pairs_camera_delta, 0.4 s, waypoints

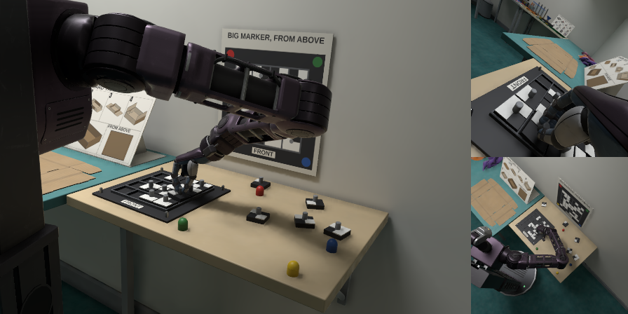R -133 77 995, -23 95 22, -86 -30 41, 5, tips 13 31 105, 20 48 106, 5 49 105, -8 35 50, -18 34 45. Base. Camera 404, 6 -96 -28

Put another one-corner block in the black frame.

position x=-5 y=+5 z=+0 rotation rx=+1.3 ry=+2.1 rz=-6.9 grip=-5 thumb thumb_x=+0 thumb_y=+6 thumb_z=-2 index index_x=-1 index_y=-4 index_z=-1 middle middle_x=+0 middle_y=-3 middle_z=-2 ring ring_x=+0 ring_y=+0 ring_z=+0 little little_x=+0 little_y=+0 little_z=+0 | base forward=+0 left=+0 turn_left=+0.0
